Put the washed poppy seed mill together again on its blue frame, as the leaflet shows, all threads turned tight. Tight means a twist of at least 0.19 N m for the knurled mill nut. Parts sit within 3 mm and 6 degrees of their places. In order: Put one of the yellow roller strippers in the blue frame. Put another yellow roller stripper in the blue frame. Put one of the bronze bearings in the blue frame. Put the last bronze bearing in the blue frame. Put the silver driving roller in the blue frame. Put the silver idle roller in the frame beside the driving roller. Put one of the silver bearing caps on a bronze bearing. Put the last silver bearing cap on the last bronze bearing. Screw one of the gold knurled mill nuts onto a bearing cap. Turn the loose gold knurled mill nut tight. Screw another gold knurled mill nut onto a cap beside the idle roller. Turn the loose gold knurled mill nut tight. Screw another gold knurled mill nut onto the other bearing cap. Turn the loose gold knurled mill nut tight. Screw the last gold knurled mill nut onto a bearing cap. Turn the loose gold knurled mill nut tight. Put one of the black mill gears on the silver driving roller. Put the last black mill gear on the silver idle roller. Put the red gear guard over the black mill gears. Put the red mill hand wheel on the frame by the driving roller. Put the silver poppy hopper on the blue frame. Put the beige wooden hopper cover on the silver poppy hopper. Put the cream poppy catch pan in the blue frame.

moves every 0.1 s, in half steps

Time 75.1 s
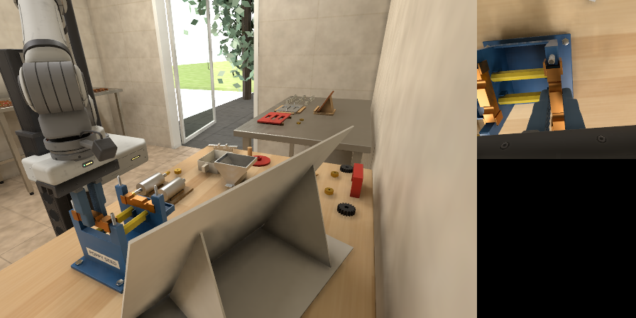C523 R430566346500600499457500410015e388463416

R500522500
R501522502
R501522502
R501520502
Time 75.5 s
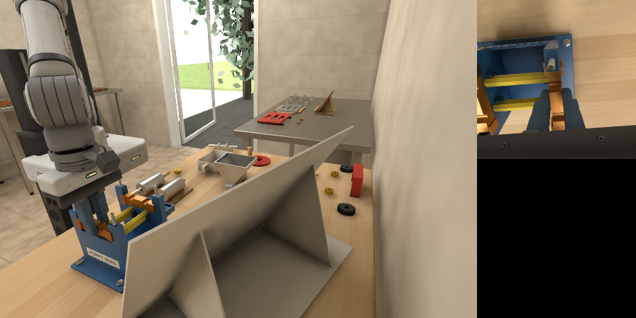C523 R430571346500600499457500410015e389464414

R500512500
hold
hold
R498504501500500500511
hold
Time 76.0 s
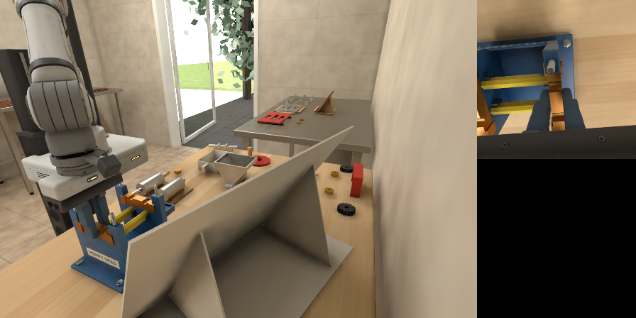C523 R430572346500600499457499410015e389465414

hold
hold
R500500500
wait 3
R500478500
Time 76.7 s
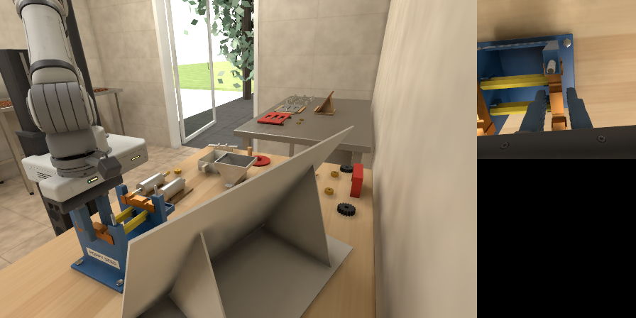C523 R430572346500600499457500410026e389465414

R501456502
R500432507
R499424520500500500540
R497424550500500500540
